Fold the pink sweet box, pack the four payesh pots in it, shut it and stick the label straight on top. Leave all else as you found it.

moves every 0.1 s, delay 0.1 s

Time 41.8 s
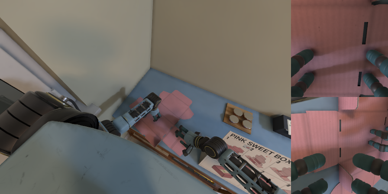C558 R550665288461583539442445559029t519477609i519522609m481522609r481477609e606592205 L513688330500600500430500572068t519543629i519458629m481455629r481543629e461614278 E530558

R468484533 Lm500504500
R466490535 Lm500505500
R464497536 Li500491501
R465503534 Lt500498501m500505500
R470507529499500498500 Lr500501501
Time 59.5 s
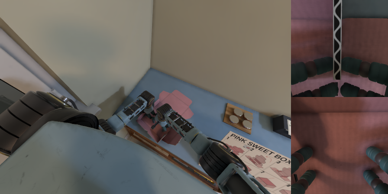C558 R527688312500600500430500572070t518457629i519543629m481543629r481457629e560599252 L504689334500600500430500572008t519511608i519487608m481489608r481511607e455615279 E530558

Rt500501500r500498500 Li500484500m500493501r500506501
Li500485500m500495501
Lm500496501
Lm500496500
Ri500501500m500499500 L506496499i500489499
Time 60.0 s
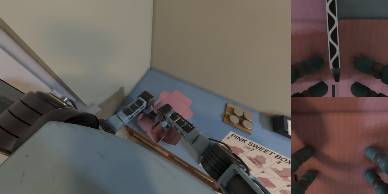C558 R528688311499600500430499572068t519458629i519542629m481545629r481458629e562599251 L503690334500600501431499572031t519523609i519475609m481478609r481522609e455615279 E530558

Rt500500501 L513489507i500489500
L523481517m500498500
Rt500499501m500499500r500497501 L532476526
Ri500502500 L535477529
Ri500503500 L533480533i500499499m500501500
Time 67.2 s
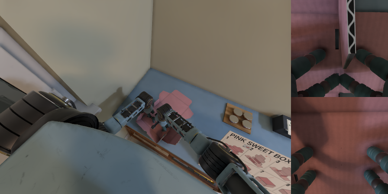C558 R527688313500600500431500572070t518458629i519544629m481543629r481458629e560599253 L505687336507600507430499572038t519529631i519474630m481494626r481507626e452615277 E530558

Rt500499501i500498501 Li500502502
Rr500500501 Lt499498501i500501502m500490504
Rm500501501 Lt499498500i500500501m500493503r500506503
Ri500497501 Lt499497499i500498501
Lt499497497i500497500
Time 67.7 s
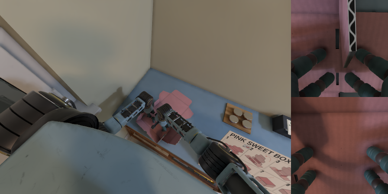C558 R527688313500600500431500572070t518458629i519544629m481544629r481458629e560599253 L505687336506600507430499572038t519529632i519474632m481484630r481516630e452615277 E530558

hold
Rm500501500
Rt501499500i500498500 Lt501502501i500498501
Lt502504503i500499502
Lt503503504i500500502
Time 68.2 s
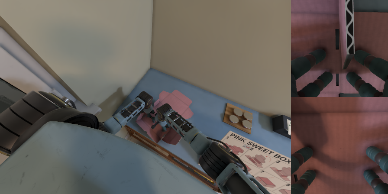C558 R527688313500600500431500572070t518457629i519543629m481543629r481457629e560599253 L505687335507600506430501572036t518527629i519474630m481482631r481518631e453615277 E530558

Lt504503504i500502502
Lt503505503i500501502
Lt502507502i500500502
Rt500499501 L498508500
L500497503499500499500t498502498i500497499
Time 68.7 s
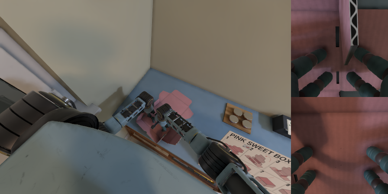C558 R527688313500600500430500572070t519457629i519543629m481543629r481457629e559599253 L505687336506599508431499572035t520527632i519475632m481482631r481518631e452615277 E530558

Ri500497501 L504485508498500501500t496501497i500495499
L513479517496499503500t495502496i500495498e519497518
L522478524494499506500t499500499i500498499e532492530
Rt500501500 L527486527494499506500t501499501i500501500
L528492528496500504500
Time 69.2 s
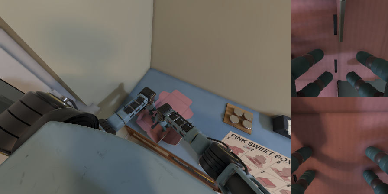C558 R527688312500600500430500572070t519456629i519542629m481542629r481456629e560599252 L509681339503600504430500572042t516530629i519471630m481482631r481518631e458614281 E530558

Ri500499501r500502500 L527496527
L525498525
Rt500502501 L518499518
Rm500502501
hold
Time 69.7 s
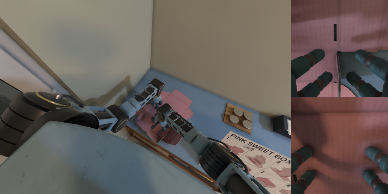C558 R527688312500600500430500572070t519456629i519542629m481542629r481456629e560599252 L519679349500600500430500572039t518528631i519473631m481482631r481518631e470608294 E530558

Ri500499501r500502501
hold
Rt500502500m500502500r500502500
Lm500511497r500489497
Lm500512496r500488496
Rr500502500 Lm500512495r500488495
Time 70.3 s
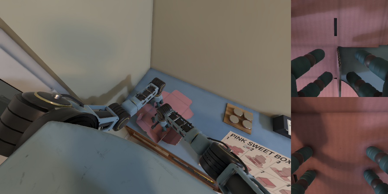C558 R527688312500600500430500572070t519457629i519543629m481543629r481457629e560599252 L520679350500600500430500572039t518528631i519473631m481484631r481517631e471607294 E530558

Lm500512495r500488495
Lm500511494r500488494
Lm500511494
Rt500502501 Lm500511494
Rr500503501
Lr500489494
hold
Rm500502501
Rt499503500i500499500
hold
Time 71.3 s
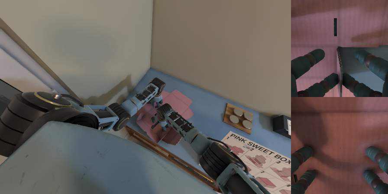C558 R527688312500600500430500572070t519457629i519543629m481543629r481457629e560599252 L520679350500600500430500572039t518528631i519473631m481493627r481507628e471607294 E530558

hold
L499499500
L499497499
L497496497
L496495495
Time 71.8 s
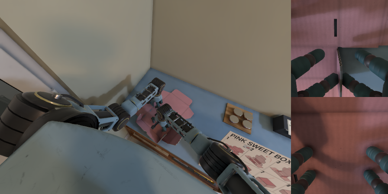C558 R527688312500600500430500572070t518457629i519543629m481543629r481457629e560599252 L519679350500600500430500572039t518528631i519473631m481493627r481507628e470608294 E530558

L494494493
L491493491
L488493487
Rt500502501 L485494484
L482497481
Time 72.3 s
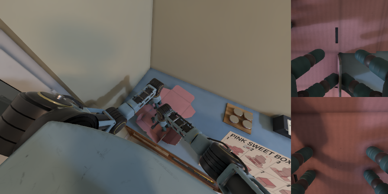C558 R527688312500600500430500572069t518457629i519543629m481543629r481457629e560599252 L516677346500600500430500572039t518528631i519473631m481493627r481507628e467610291 E530558

L480500480
L480504479
L480509480
Ri500498501 L482512482
L485514484
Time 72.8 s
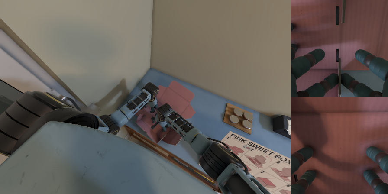C558 R527688312500600500430500571069t518457629i519543629m481543629r481457629e560599252 L509678339500600501430500572039t518528631i519473631m481493627r481507628e459613283 E530558

L487515487e493503487
L490515490
Rm500501500 L493516493502500498500
R502509498 L495518495505500495500
Rt501502500 L497520497506500494500
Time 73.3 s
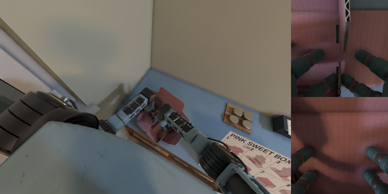C558 R527688312500600500430500572069t518457629i519543629m481543629r481457629e560599252 L505683335502600502430500572039t518528631i519473631m481493627r481507628e455615278 E530558

L498521499505500495500
L499518500
hold
Lt501500500
Rt500500501r500501501 L499510500499500500500t501500501i500501502
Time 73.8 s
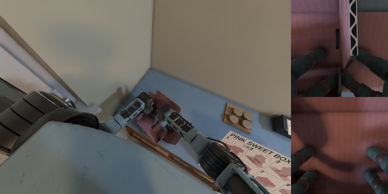C558 R527688312500600500430500572069t519458629i519544629m481544629r481458629e560599253 L505687335508599508430500572039t518528631i519473630m481494626r481507627e452615276 E530558

Rm500499501 Li500502502
Ri500497501 Lt501500501i500503502
Rt500499500m500499500
Ri500496500m500499500r500501500e500499502
Re503495506
Re504492509
R501508499e505490510
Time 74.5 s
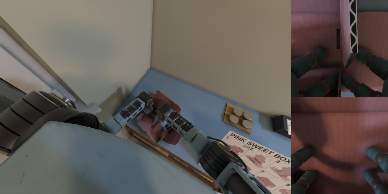C558 R527688313500600500430500572069t519458629i519543629m481543629r481457629e560598254 L505687335508599507430500572039t519529631i519474632m481494626r481508627e452615276 E530558

R501492498e516492506
R499469497t500499501e530491503
R486453492501500501500r500500501
R471451485502500503500i500501500r500499500
R454464477503500504500i500502500
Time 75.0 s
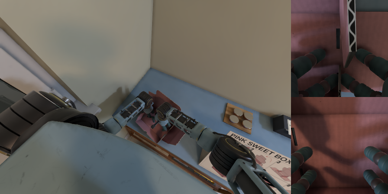C558 R526681311500600501430500572067t519457629i519540629m481543629r481458629e568594256 L505686335507600507431500572039t519529631i519474632m481494626r481508627e452615275 E530558

R442478472504500505500i500503500
R435488468505500505500
R433494468505500505500
R441504471504500505500
R454516477503500504500
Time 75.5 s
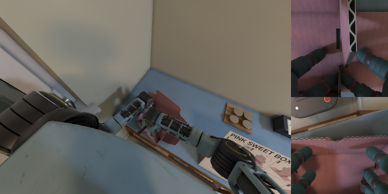C558 R503671300494600507431491571070t519457630i519543629m481543629r481457629e567597254 L505686335508599507430500572039t519529631i519474632m481494626r481508627e452615275 E530558

R470528484502500503500e477509493
R483535490e480505495
R496529499e487503497
R505516506e496501498
R510503510
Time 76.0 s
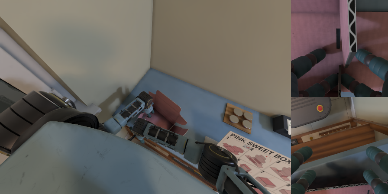C558 R491681294491599510431487571070t519457630i519543629m481543629r481457629e557600252 L505686335508599507430500572039t519529631i519474632m481494626r481508627e452615275 E530558

R512495512
R513491513
R515489516
R517491518
R518493519
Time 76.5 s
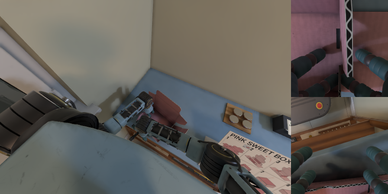C558 R495679298490599510431486571070t519457630i519543629m481543629r481457629e560599252 L505687335508599507430500572039t519529631i519474632m481494626r481508627e452615276 E530558

R517496517
R515498515
R511500511 L499508501498500503500
L499505501494500507500
L499504501493500508500
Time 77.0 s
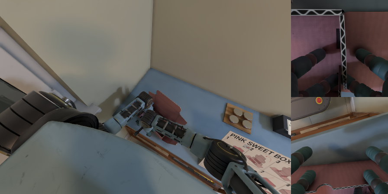C558 R500677303491599510431486571070t519457630i519543629m481543629r481457629e563598254 L505687335508599507430500572039t519529631i519474632m481494626r481508627e453615276 E530558

R502501502 Lt499500499i500499498
Li500498498
Li500498499
hold
Rm500501500
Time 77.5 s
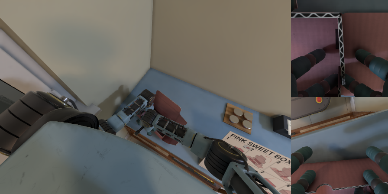C558 R501677304491599510431486571070t519457630i519543629m481543629r481457629e563597253 L505686335501600501431500572039t518528631i519473631m481493626r481507627e455615278 E530558

Lt500488500i500507501
Lt500487500i500513497
Lt500487500
Rt500501499m500501499 Lt500486498i500512496
Lt500486497i500512496
Lt500487497i500511496r500490496
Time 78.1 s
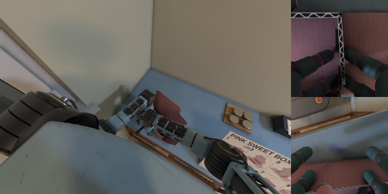C558 R501677304491599510431486571069t519457629i519543629m481543629r481457629e563597253 L505686335501600501431500572008t518511630i519487628m481493626r481507627e455615278 E530558

Li500510496
Rr500500499 Lt501489496i500511495
Rm500501500
hold
Rm500501501 Lt500493496
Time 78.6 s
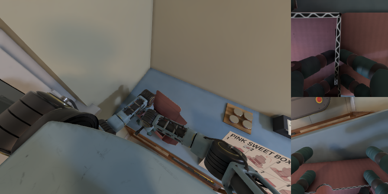C558 R501677304491599510431486571069t519458629i519543629m481543628r481457628e563597253 L505686335501600501431500572000t519504629i519490627m481493626r481507627e455615278 E530558

Rr500499500 L499504499t500490494
Rr500499501 Lt499487491
Lt499484490
Lt500483488
Lt500482487i500513494
hold
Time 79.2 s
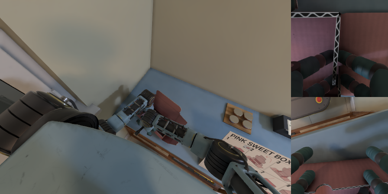C558 R501677304491599510431486571069t519458629i519543629m481543629r481456629e563597253 L505686335501600501431500572000t518502628i519488628m481493626r481507627e455615278 E530558

Rr500501500
hold
R501499499t500502496i500497494m500497494r500504494
R504491486502500502500t500513485i500485483m500485483r500516483
R508481471504500504500t500514484
R519472459507500507500t500512486i500488486m500488486r500512486
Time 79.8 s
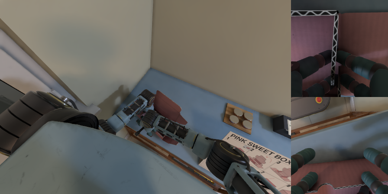C558 R502676302490599511431485571053t519466621i519535621m481535621r481465621e565597253 L505686334501600501431500572000t518501627i519488628m481493626r481507627e456615278 E530558

R530467454509499509500t500508492i500492491m500492491r500508491
R540466454510499511500t500501499i500499499m500499499r500501499e575491457 L500504499
R546467456510500511500t500505497i500492496m500492496r500508496e573484450
R551472460510500511500t500503499i500497499m500497499r500503499e570477443
R555477464510500511500t500502498i500498498m500498498r500502498
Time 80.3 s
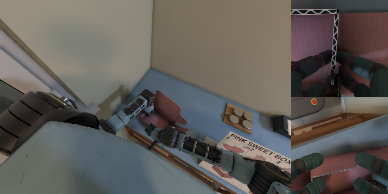C558 R515663285477594524434467567032t519476610i519524610m481524610r481476610e591596238 L505686335501600501431500572000t518501626i519487628m481493626r481507627e455615278 E530558

R560482471510499511500t500501500i500500499m500500499
R565487477510499511500
R567493484510499510500
R568499491510500509500
R564508505507500507500r500501500
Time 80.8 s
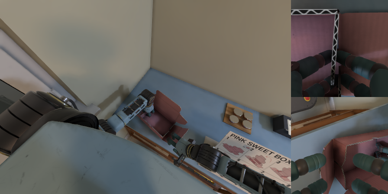C558 R540657275463585537440448560028t519478609i519523609m481523609r481477609e613582212 L505686335501600501431500572000t518501627i519487628m481493626r481507627e455615279 E530558

R557516520
R539515523503501502500e506486512
R522509517e503493512
Re501497506
hold
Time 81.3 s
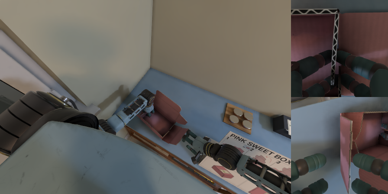C558 R558661280459581542443441557028t519478609i519522609m481523609r481478609e618572208 L505686335500600501431500572000t518501626i519487628m481493626r481507627e455615278 E530558

hold
hold
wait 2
R498500499
hold
hold
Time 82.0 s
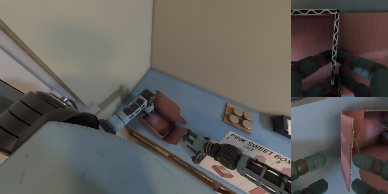C558 R558661281459581542443441557028t519478609i519522609m481523609r481478609e618572208 L505686335501600501431500572000t518501627i519487628m481494626r481507627e455615279 E530558

R499499500
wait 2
R501523501499499499500 L499507499
R501543503498498499500 L499509499
R492543512
R481527522
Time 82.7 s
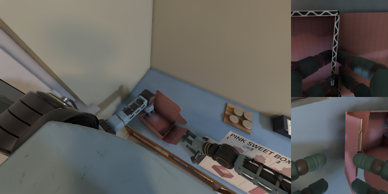C558 R558665281459581541442442557028t519478609i519522609m481523609r481478609e617575211 L505687335501600501431500572000t518501626i519487627m481494626r481507627e455615279 E530558

R473509528 L499508499
R470500529
R471497528
R470499527i500500501m500501502 Lt501499501
R473501525 Lt502499502
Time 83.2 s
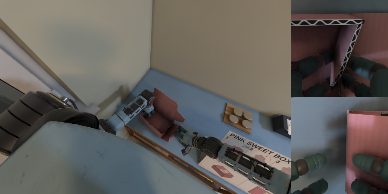C558 R550673290458581541442441557028t519478609i519522608m481522608r481478609e611583221 L504687335500600501431499572000t518501626i519487627m481495625r481509628e455615280 E530558

R475503523i500503503 Lt503496502
R478508520i500505504m500506505 Lt502489498
R480513519i500509506m500509507 Lt501485494
R482515517497500497500i500512508m500512509 Lt500482492
R484515516495500495500i500515509m500515510
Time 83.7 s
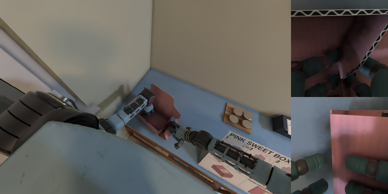C558 R543675297458581541442442557019t519478609i519514603m481514603r481478609e606587228 L503686337498600502431498572000t521510633i519494626m481496625r481512629e455614281 E530558

R486514514491500490500i500518510m500518511
R491515510485500484500i500517509m500518509
R496515504480500479500i500506503
R499517501476500476500i500498499
R500523500474500473500i500499500
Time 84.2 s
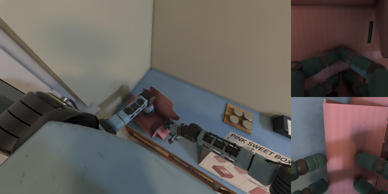C558 R539680301470591530436457563032t519478609i519526610m481525610r481478609e600590237 L505687336500600501430499571000t520503630i519493625m481496626r481514630e456615280 E530558

R501528499473500472500i500500502m500509506e446505547
R499498504503500504500i500503506m500512510e505500495 L500502502500500500500
R498483505t500499500i500501502m500509506
Ri500499500m500505504 L500501501
Rm500502501
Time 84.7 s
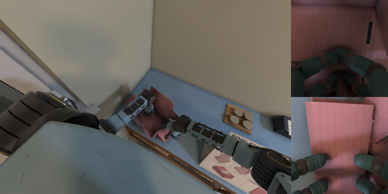C558 R540683300486598513430481569030t519478609i519524610m481529613r481478609e595590243 L505687335500600501429499571000t521502630i519492626m481495626r481513629e456614278 E530558

Rm500499499
Rm500497498
Rm500496497
Rm500495497r500499500
Rm500495497
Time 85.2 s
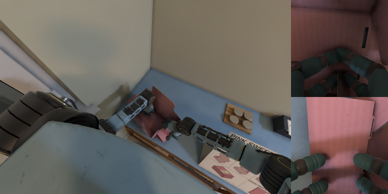C558 R539680301479596520432471567030t519477609i519523609m481529613r481478609e596589241 L504687335500600502429498571000t521502630i519493626m481495626r481511629e455614278 E530558

Rm500495497
Rm500496497 Lr500487494
hold
hold
Rr500500501
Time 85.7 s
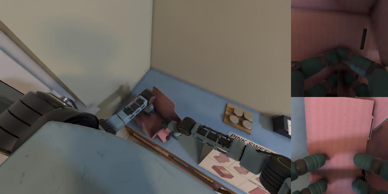C558 R539680301479596520432471567030t519477609i519523609m481523609r481477609e596589241 L504687335500600502430498571000t521502630i519493626m481495626r481511629e455614278 E530558

Rm500500501
R501493492501502501500t500490506i500511507m500511508r500489508
R503480479503505502500t500482517i500520519m500520520r500476521
R506466470504506503500t500483518i500518518m500521520r500478520
R509456469504505502500i500511512m500516515r500488512
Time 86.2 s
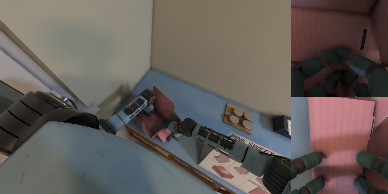C558 R540678298478595522434470568046t519469616i519531616m481529616r481469617e599589238 L504687335500600502430498571000t521502630i519493626m481495626r481511629e455614278 E530558

R502454471501503500500t500496505i500505505m500511509
R488458474498502498500
R471467477496501497500m500499500r500501500
R456477480494500495500m500496497
R446486485493500494500e470513533
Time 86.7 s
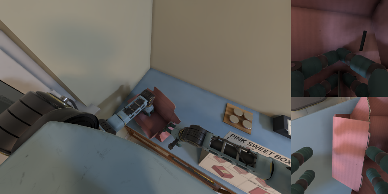C558 R538661287480595524437469571069t519457629i519543629m481548632r481456629e606584231 L504687336499600502430498571000t521502630i519493626m481495626r481510629e455614279 E530558

R441493491493500494500m500498498e459516540
R440497496493500494500m500499499e451516541
R440500499492500494500e444516539
R449501500494500495500
R467500500496500497500
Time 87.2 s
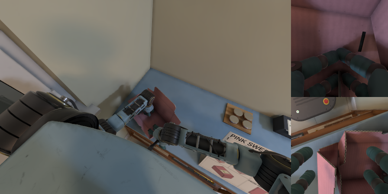C558 R518658284487598515435480574070t519457629i519543629m481543629r481456629e591591245 L504687335500600502430498571000t521502630i519493626m481495626r481510629e455614278 E530558

hold
hold
hold
hold
hold
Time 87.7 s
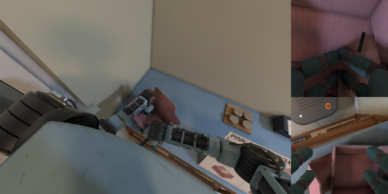C558 R507658284491599510435486574070t519457629i519543629m481543629r481457629e583593250 L504687335500600502430498571000t521502630i519493626m481495626r481510629e455614278 E530558

R500500499
hold
R501501498
hold
hold
hold
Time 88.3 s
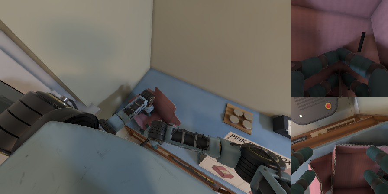C558 R508659283490599510435486574070t519457629i519543629m481543629r481457629e583593250 L504687335500600502430498571000t521502630i519493626m481495626r481510628e455614278 E530558

hold
L501497501498502500500
L501492504497504499500
L499489508498506499500
L496490510499508500500
L492493511499509500500
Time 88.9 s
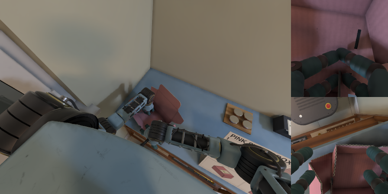C558 R508659283490599510435486574070t519457629i519543629m481543629r481457629e583593250 L504685337500600500433500574000t521502630i519493626m481495626r481510628e455614280 E530558

L490497511500509500500
L489501509500507500500
L490504506500505500500
L493504503500503500500
hold
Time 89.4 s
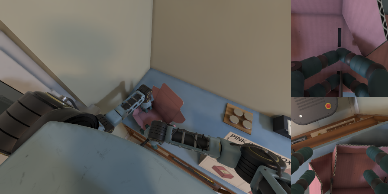C558 R508659283490599510435486574070t519457629i519543629m481543629r481457629e583593249 L501684341500600499441501581000t521502630i519493626m481495626r481509628e453613283 E530558

hold
hold
hold
Lt498509500i500488504
hold
Lt498510500i500488504
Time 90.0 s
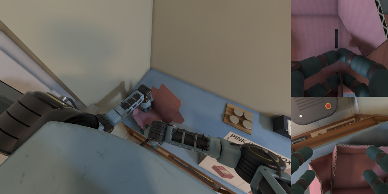C558 R508659283490599510435486574070t519457629i519543629m481543629r481457629e583593249 L500685341500600500442501581000t520503630i519492626m481495626r481509628e452613284 E530558

Lt499513501i500488503
Lt500514501i500489502
Lt500514501
Lt500510501
hold
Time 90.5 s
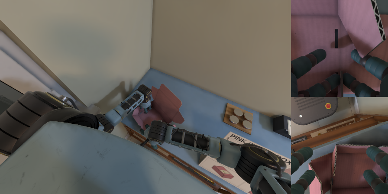C558 R508659283490599510435486574070t519457629i519543629m481543629r481457629e583593249 L500685341500600500442501581034t519524631i519474631m481495626r481509628e452613284 E530558

hold
L499505498500500499500
L498509498501501499500
L498511498
R499500500 L499511498
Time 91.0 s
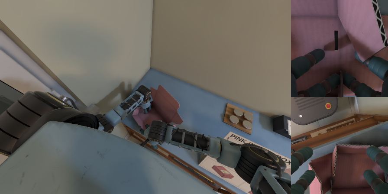C558 R508659283490599511435486574070t519457629i519543629m481543629r481457629e583593250 L500686341501600500442501582039t518528632i519473631m481495626r481509628e452613283 E530558

R496503503500499500500 L501508498500499499500
R491506507500498500500 L502507496500498499500t500501499i500499500
R487509510500497499500 L504507493499496499500t500502500
R485510512500496500500 L505507490499494499500i500497501
R485510511500496500500 L507506486499491499500t501498500i500494502
